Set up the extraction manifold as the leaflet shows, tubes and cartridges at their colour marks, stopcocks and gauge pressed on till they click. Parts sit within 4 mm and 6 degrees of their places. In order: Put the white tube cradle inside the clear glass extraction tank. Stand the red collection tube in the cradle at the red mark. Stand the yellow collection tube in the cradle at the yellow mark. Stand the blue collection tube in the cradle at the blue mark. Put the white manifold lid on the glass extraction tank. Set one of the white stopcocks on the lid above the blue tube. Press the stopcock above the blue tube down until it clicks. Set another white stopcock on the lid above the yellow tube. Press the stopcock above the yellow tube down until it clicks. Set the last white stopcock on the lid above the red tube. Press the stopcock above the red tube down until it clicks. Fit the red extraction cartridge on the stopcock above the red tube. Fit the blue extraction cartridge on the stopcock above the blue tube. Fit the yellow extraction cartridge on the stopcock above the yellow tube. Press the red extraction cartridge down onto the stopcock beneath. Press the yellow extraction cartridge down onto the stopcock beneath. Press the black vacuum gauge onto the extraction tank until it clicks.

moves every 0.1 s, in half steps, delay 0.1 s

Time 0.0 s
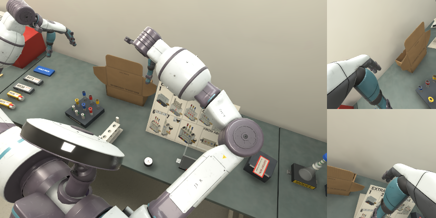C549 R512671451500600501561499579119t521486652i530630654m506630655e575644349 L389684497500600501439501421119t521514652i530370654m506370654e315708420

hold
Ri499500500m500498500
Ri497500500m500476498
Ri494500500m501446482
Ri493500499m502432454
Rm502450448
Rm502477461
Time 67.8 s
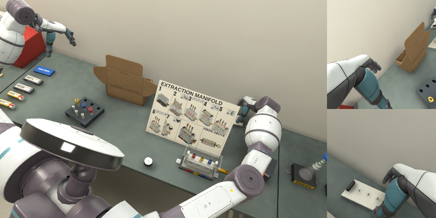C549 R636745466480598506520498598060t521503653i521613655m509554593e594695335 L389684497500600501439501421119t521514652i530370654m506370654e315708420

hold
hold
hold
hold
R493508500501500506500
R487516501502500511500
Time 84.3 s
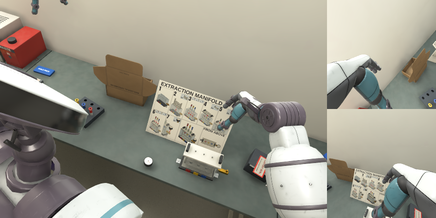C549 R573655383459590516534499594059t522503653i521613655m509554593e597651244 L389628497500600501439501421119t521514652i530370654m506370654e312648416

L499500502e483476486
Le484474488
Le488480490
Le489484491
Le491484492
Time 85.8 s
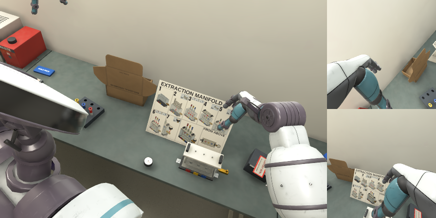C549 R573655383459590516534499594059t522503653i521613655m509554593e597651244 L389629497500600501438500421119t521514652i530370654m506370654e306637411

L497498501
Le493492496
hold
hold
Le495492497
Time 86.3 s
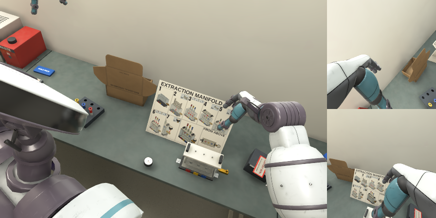C549 R573655383459590516534499594059t522503653i521613655m509554593e597651244 L389629497500600501438501421119t521514652i530370654m506370654e305636410

hold
hold
Re502502501 Le498494496
hold
hold
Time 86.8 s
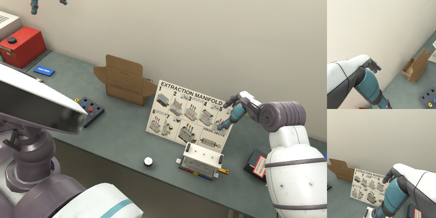C549 R573655383459590516534499594059t522503653i521613655m509554593e597651244 L389629497500600501438500421119t521513652i530370654m506370654e304634409

L498494499e495494497
Le497492498
Re501504503
Re502506504 Le498494496
hold
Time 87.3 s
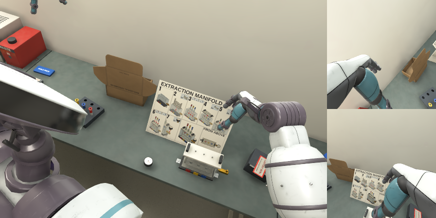C549 R573656383459590516534499594059t522503653i521613655m509554593e597651244 L389629497500600501438501421119t521514652i530370654m506370654e304633408

hold
hold
Le498494496
Re500502500
Re501504503 Le496490495
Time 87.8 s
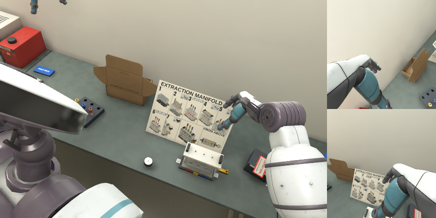C549 R573655383459590516534499594059t522503653i521613655m509554593e597651244 L389628497500600501438501421119t521514652i530370654m506370654e303632408

R500506500
L500496500
hold
Le498492496
Re500500500
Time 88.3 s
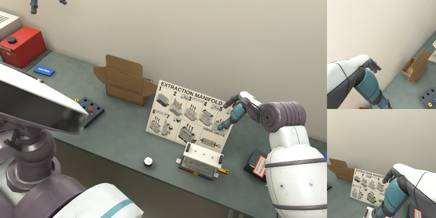C549 R573655383459590516534499594059t522503653i521613655m509554593e597651244 L389628497500600501438501421119t521513652i530370654m506370654e303631407

Re502502501 Le498492496
hold
hold
hold
hold
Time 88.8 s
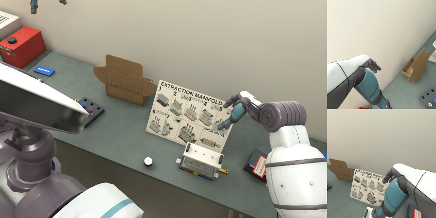C549 R573655383459590516534499594059t522503653i521613655m509554593e597651244 L389628497500600501438501421119t521513652i530370654m506370654e302629406

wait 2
Li499500500m500502500
Li497500500m500524498
Li494500500m500554482
Li493500499m502568454
Lm503550448
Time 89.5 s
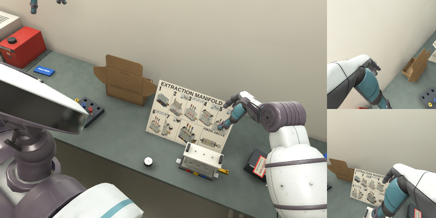C549 R573655383459590516534499594059t522503653i521613655m509554593e597651244 L389628497500600501438501421110t521514652i527370653m506395651e302629406

Lm502523461
hold
Lm500502492
Li499501500m500500494
R510500492499500497500 L502510497t500497501i499504500
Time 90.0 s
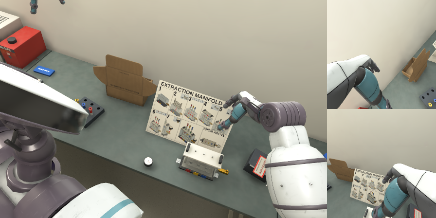C549 R573655383459590516534499594059t522503653i521613655m509554593e597651244 L389628497500600501438501421083t521514652i522375654m508446597e302629406

R525502480497500493500 L505528489500504500500t500493501i500507500
R542504465495500490500 L507552478500508500500t500490501i500507499e479516477
R557506451493500481500 L508570469500512500500t500489501i500507499e476526470
R570506443488500474500e493488474 L509582463501518498500t500490500i500507499e477536466
R575506439487500468500e490474460 L510592462501522498500t500489500i500508500e476544463
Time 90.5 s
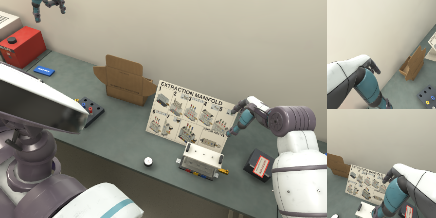C549 R582657377467594513534499594059t522503653i521613655m509554593e596649238 L391639493500600501434501425068t522504653i522386655m508445593e299632402

R573508442487500468500e489466455 L513598461501526498500t500489500i500510500e478540464
R569508444489500469500 L513600461499528497500t500489500i500511500
R560510451490500475500 L510600462499530497500t500489500i500511500
R550506459490500482500 L510598462499532497500t500490500i500511500
R539506468493500488500 L512600463499532497500t500490500i501511500e488526474
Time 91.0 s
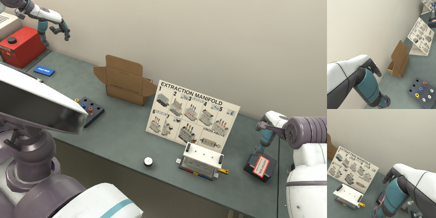C549 R602659361494600503534499594059t522503653i521613655m509554593e593642226 L394665483501600502418502443044t522488653i522401655m508445593e293642392

R528506478495500492500 L511600464499532497500t500491500i501512500e495526482
R515502488499500494500 L512598463499532497500t500490500i501512500e494516484
R505500496 L510598462499532497500t500490500i500505500
L511598460498532499500t500490500i500505500
L513596458499530497500t500501500i500502500
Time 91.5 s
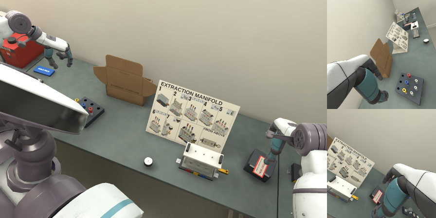C549 R609660355501600500534500594059t522503653i521613655m509554593e592641222 L397692472503600502404504471022t522473653i523417655m508445593e291647387

L513598458499528497500t501491498i502514497m500500498e500500500
L511596460501526498500t500499500i500502500m501500500e505496508
L510592466500524500500t500495500m500500501
L508588472498520499500t500498499i500499500m500500501e509514513
L506576480498514499500t501484496i502514496m500500497
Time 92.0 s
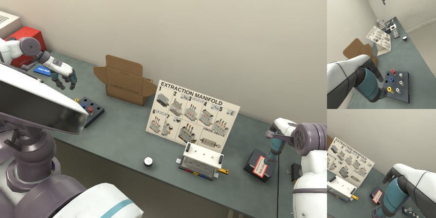C549 R609660355501600500534500594059t522503653i521613655m509554593e592641222 L401719462504600501400504497012t522466653i523422654m509445592e292647388

L502564489501510498500t500499500i500498500m500501500
L502550494t499502501m500500501
L499536497500502500500
L500520500
L500508500
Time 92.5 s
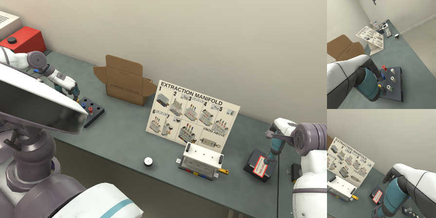C549 R609660355501600500534500594059t522503653i521613655m509554593e591641222 L402735459505600500400505505010t522463653i524421654m508446593e294648392

hold
hold
hold
L504516498500502500500
L508534498500506500500
L508542498500506500500
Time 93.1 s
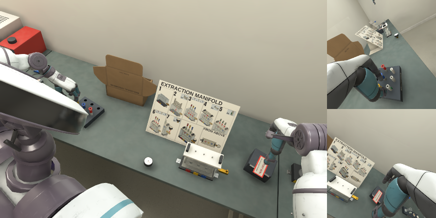C549 R609660355501600500534500594059t522503653i521613655m509554593e591641222 L402737459505600500400505505011t521464653i523420654m508445593e294648393

L507542500500504500500e517484530
L503534499e516484527
L501524498e509490515
Le502498504
hold
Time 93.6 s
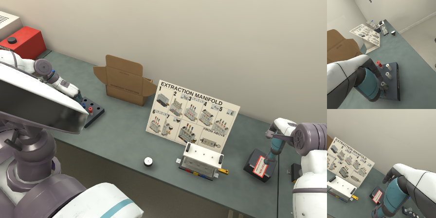C549 R609660356501600500534500594059t522503653i521613655m509554593e592641222 L404747458505600500401505509011t521464653i523420654m508445593e298645400

hold
hold
hold
Lt500497500i500502500
Lt500496500i500503500
hold
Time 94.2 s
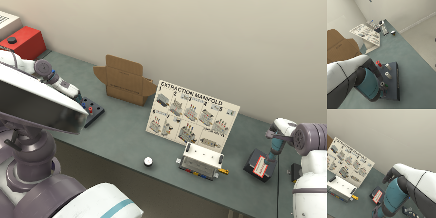C549 R609660355501600500534500594059t522503653i521613655m509554593e592641222 L404747458505600500401505509010t521463653i523420655m508445593e298645400

Lt500497500i500503500
Lt500497500i500503500
Lt500497500i500503500
Lt500497500i501504500
Lt500497500
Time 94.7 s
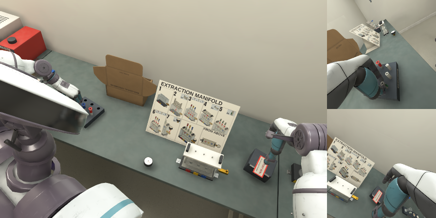C549 R609660355501600500534500594059t522503653i521613655m509554593e592641222 L404747458505600500401505509003t522458653i524425655m508445593e298645400

Lt500497500i501504500
Lt500497499i500503499m500500499
Lt501488496i501512496m500500496
L500502500t502480492i503519492
Lt502479492i503520492m500500496
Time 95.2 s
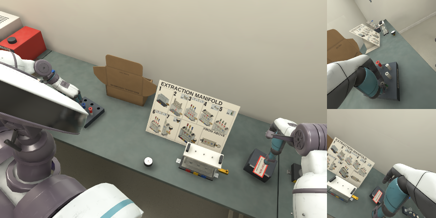C549 R609660355501600500534500594059t522503653i521613655m509554593e592641222 L404747458505600500401505509000t522456653i524428654m508445591e298645400

Lt503479493i504521492m500500496
Lm500500496
Lt503479493m500500496
Lm500500496
hold
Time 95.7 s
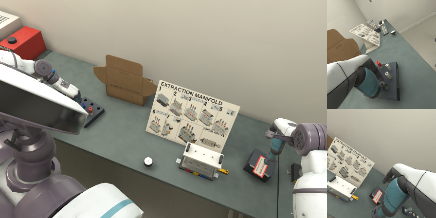C549 R609660355501600500534500594059t522503653i521613655m509554593e592641222 L404747458505600500401505509000t521455652i525428654m509445585e298645400

Lm500500496
hold
Lt504480493m500500497e499514494
Lm500499497e496526488
Le498528489
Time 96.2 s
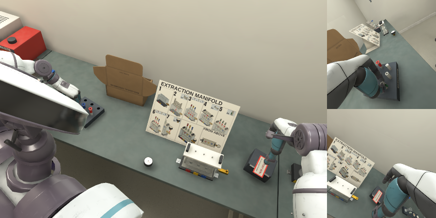C549 R609660355501600500534500594059t522503653i521613655m509554593e592641222 L404747458505600500401505509000t521455652i526428654m509445580e298646399

Le497532486
Le496536483
Le498536485
L503500499498502499500e497540482
Le500546481
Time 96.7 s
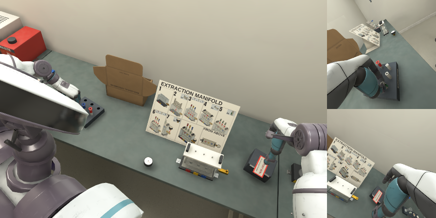C549 R609660355501600500534500594059t522503653i521613655m509554593e592641222 L403747458505600500401505509000t521455652i526428654m509444578e297654395

L502502501500500500500e500548478
L500502500e501550477
L501500498t505480493e505554477
Le506556475
Le510554478
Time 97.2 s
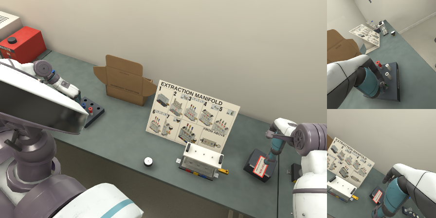C549 R609660355501600500534500594059t522503653i521613655m509554593e592641222 L404747458505600500401505509000t522455652i526428654m509444578e297668389

hold
Le503514495
hold
hold
hold
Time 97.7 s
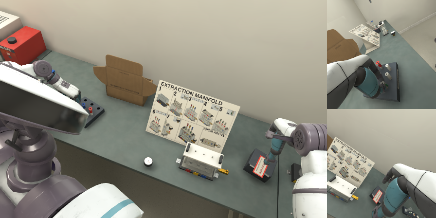C549 R609660355501600500534500594059t522503653i521613655m509554593e592641222 L404747458505600500401505509000t522455653i526428654m509444578e299676386

hold
L500480500
L506460499
L525446487
L547442475500498500500
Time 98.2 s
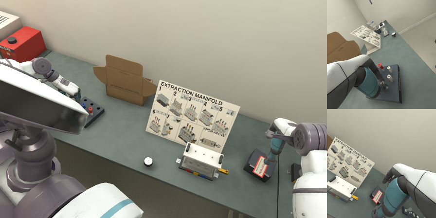C549 R609660355501600500534500594059t522503653i521613655m509554593e592641222 L405742458505600500401505509000t522455653i526428654m509444578e298675386

L568446465e503468528
L584456459500496500500
L591466454
L591474454498496499500
L572482465e520452553
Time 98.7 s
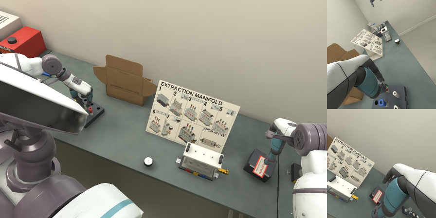C549 R609660355501600500534500594059t522503653i521613655m509554593e592641222 L425729447504600500400504506000t523455653i526428654m509444578e300666395

L551488476499498497500e516456541
L542492479
L539492480499498497500e517486525
L542492479e519532512
L548492476501498498500e525576502
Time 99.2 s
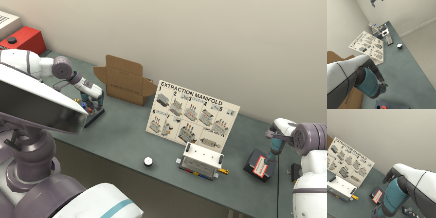C549 R609660355501600500534500594059t522503653i521613655m509554593e592641222 L439726441505600500400505504000t523455653i526428654m509444578e305655407

L554494475e531602496
L557490475500498500500t505479492e540598500
L567488469500496500500e555590511
L583486463501496498500e571590519
L594486458500496500500e588592523
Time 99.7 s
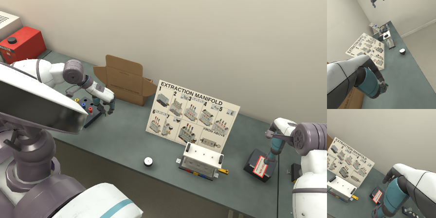C549 R609660355501600500534500594059t522503653i521613655m509554593e592641222 L455724433505600500400505502000t524455653i526428654m509444578e316678408

L598482458500494500500e601588524
L599482457e606582523
L597486456500496500500
L598482458501494498500
L598482458501494498500
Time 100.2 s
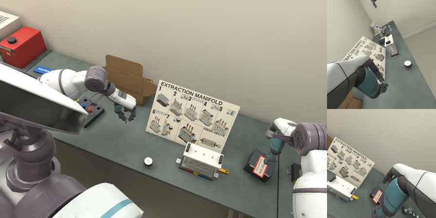C549 R609660355501600500534500594059t522503653i521613655m509554593e592641222 L482720422505600500400505497000t524455652i526428655m509444578e343701415

L598482458500494500500
L598482458
L598482458501496498500
L598482458501494498500
L598482458501494498500
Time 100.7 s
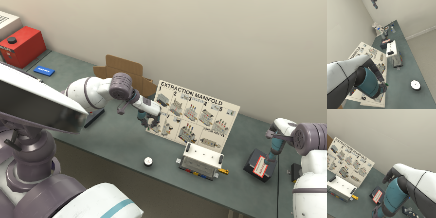C549 R609660355501600500534500594059t522503653i521613655m509554593e592641222 L509715411505600500400505492000t524455652i526428655m509444578e377713419

L598482458501496498500
L598482458501496498500t502480493
L596482457501494498500
L596484457501494498500e608490495
L596486457e603482495
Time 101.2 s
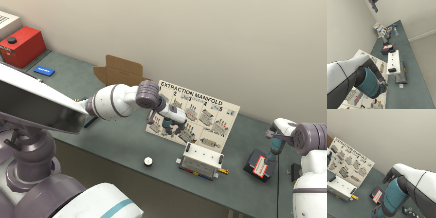C549 R609660355501600500534500594059t522503653i521613655m509554593e592641222 L536710400505600500401505487000t523455653i526428655m509444578e410717418

L598486458501496498500e602484485
L596486457501496498500
L597490456501496498500
L597494456501496498500
L592498457
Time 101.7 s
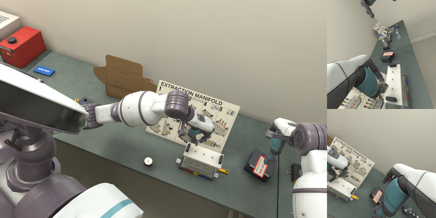C549 R609660355501600500534500594059t522503653i521613655m509554593e592641222 L563707389504600501402504483000t523455653i526428654m509444578e438712414

L584502461501498498500
L566514471
L542530482499498497500
L520536491
L506534499
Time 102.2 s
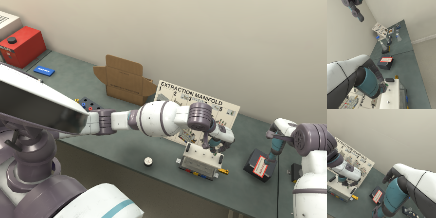C549 R609660355501600500534500594059t522503653i521613655m509554593e592641222 L581711381504600501402504481000t523455653i526428654m509444578e455709405

L499522502
hold
hold
L500500500
hold
hold
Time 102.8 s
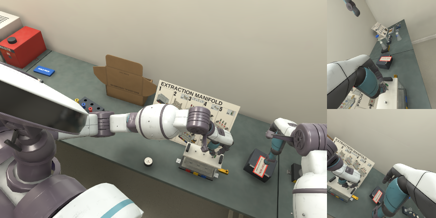C549 R609660355501600500534500594059t522503653i521613655m509554593e592641222 L581715381505600501402505481000t523455653i526428654m509444578e454712404

L501504503503500502500
L500508504504500505500
L500508504506500506500
L501510506507500507500
L502508504506500506500
L502506501504500505500
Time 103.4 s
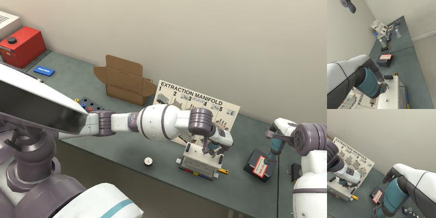C549 R609660355501600500534500594059t522503653i521613655m509554593e592641222 L581717382501600505402502481000t523455653i526428654m509444578e455710404

L500506500
L498508499
L498508499
L500508500
L500510500
